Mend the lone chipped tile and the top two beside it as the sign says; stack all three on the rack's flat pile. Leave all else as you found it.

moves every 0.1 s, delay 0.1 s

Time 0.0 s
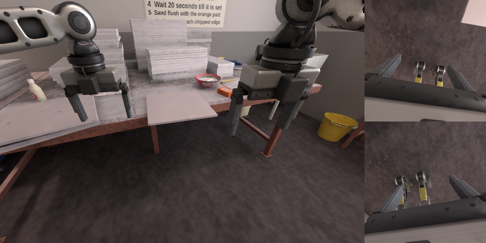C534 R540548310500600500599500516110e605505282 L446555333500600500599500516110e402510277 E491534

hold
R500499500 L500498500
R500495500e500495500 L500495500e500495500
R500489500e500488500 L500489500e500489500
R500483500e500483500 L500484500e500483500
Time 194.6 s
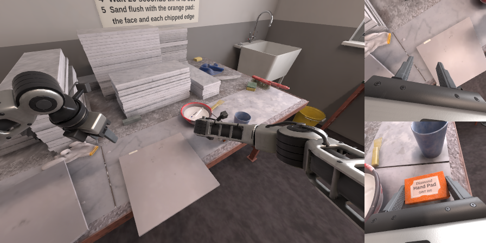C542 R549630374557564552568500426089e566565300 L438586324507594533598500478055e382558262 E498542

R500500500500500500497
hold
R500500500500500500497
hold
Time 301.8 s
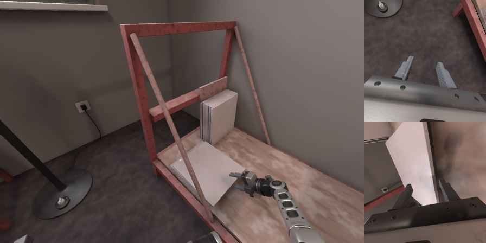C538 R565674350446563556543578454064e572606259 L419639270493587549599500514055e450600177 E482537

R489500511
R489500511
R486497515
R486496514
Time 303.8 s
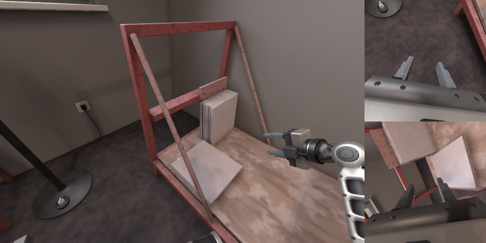C538 R580594342467557575523582448050e584602240 L419639270493587549599500514055e450600177 E482537

R513437492502508501500e524487523
R509456494501506501500
R503482498
R500498500500500500500
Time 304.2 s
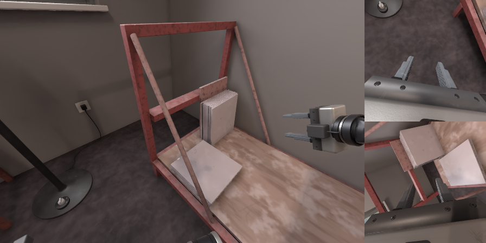C538 R584572339474555579517584448050e592597248 L419639270493587549599500514055e450600177 E482537

hold
hold
hold
hold
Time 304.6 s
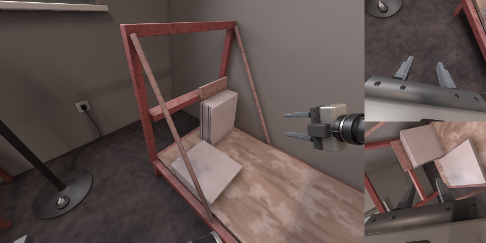C538 R584572339474555579517584448050e593597249 L419639270493587549599500514055e450600177 E482537

R501502500
R502504500
R502505499
R501504499
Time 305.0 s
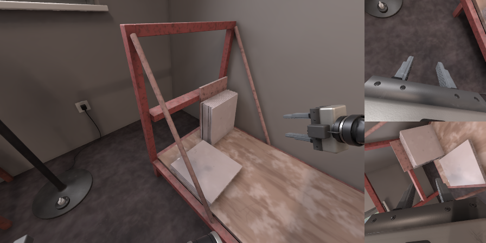C538 R584573339474555579517584448050e592597248 L419639270493587549599500514055e450600177 E482537

hold
hold
hold
R500499500 L500499500
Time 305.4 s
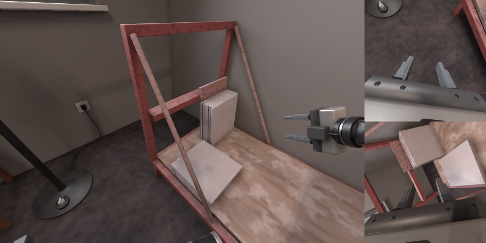C538 R585574338474555579517584448050e592598247 L419639270493587549599500514055e450600177 E482537

R500496500e500496500 L500496500e500496500
R500491500e500492500 L500492500e500491500
R500488500e499487499 L500488500e500487500
R500485500e499484499 L500485500e500484500
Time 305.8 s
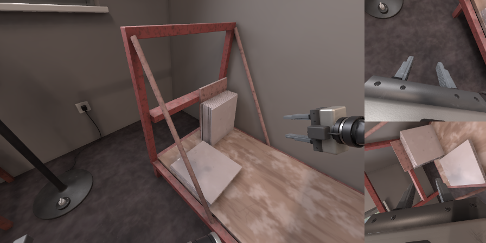C538 R585574338474555579517584448050e592598247 L419639270493587549599500514055e450601177 E482537

R500481500e499481499 L500481500e500481500
R500478500e501479501 L500478500e500479500
R500475500e503477503 L500474500e499479500
R500474500e503477503 L500474500e499480500
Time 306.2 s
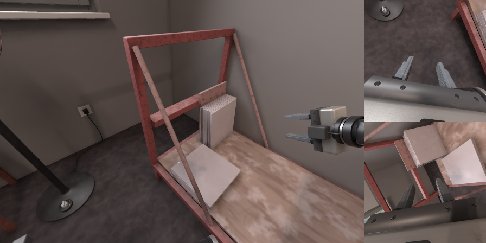C538 R585573338474555579517584448050e592599248 L419639270493587549599500514055e450601177 E482537

R500477500e501479501 L500478500e500480501
R500480500e499480500 L500481500e500480500
R500481500e499480499 L500481500e500480500
R500480500e500480500 L500479500e500480500
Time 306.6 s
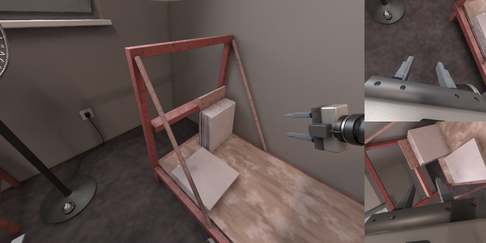C538 R585572338474555579517584448050e593598248 L419638270493587549599500514055e450601177 E482537

R500481500e499480499 L500480500e500480500
R500479500e500480500 L500480500e500479500
R500478500e500479500 L500479500e500479500
R500479500e500479500 L500479500e500479500
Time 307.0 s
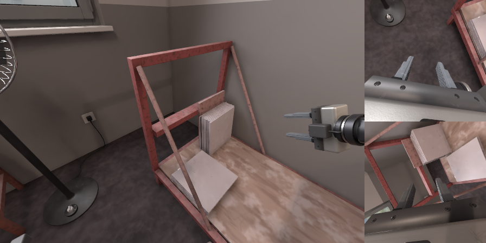C538 R585572338474555579517584448050e593598248 L419638270493587549599500514055e450601177 E482537

R500481500e499480499 L500480500e500479500
R500480500e500480500 L500479500e500480500
R501479500e500480500 L500479500e500480500
R501479500e500480500 L500480500e500480500
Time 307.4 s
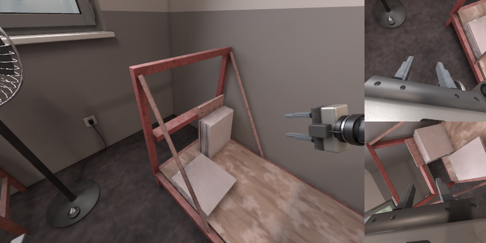C538 R585572338474555579517584448050e593598248 L419637270493587549599500514055e450601177 E482537

R500480500e499480499 L500481500e500480500
R500479500e500479500 L500479500e500480500
R500480500e500479500 L500479500e500479500
R500481500e499480499 L500480500e500479500
